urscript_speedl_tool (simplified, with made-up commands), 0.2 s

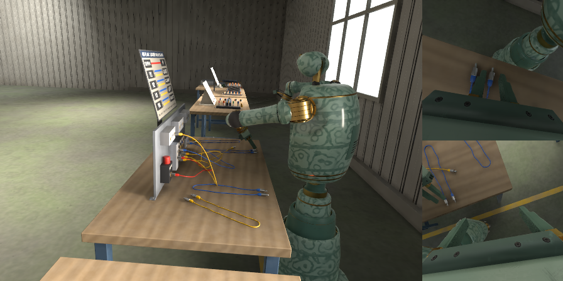R 450 361 1992, -40 91 9, 20 -1 98, 110. L 283 521 1784, 58 81 1, 2 -1 -100, 28. Base. Camera 1429, 1 27 96, 100 -4 0

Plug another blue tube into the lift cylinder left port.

right: speedl(in_tool([0.000, 0.000, 0.000, 0.00, 0.00, 0.00]), a=5)
right: rq_move(0)
left: speedl(in_tool([-0.045, 0.003, 0.073, 0.00, 0.00, 0.00]), a=5)
left: rq_move(191)
set_base([0.000, 0.000, 0.00])
